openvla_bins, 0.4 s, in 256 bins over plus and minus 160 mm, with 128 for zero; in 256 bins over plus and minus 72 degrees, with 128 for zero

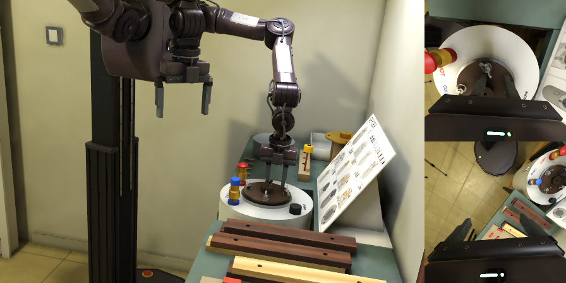R -72 -74 1075, -7 95 31, 88 -9 47, 110. L 200 131 1402, -7 95 32, 98 13 -18, 38. Base. Camera 1430, 6 -95 -31

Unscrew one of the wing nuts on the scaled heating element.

128 128 128 128 128 128 255 146 123 145 128 128 128 88 128 128 128
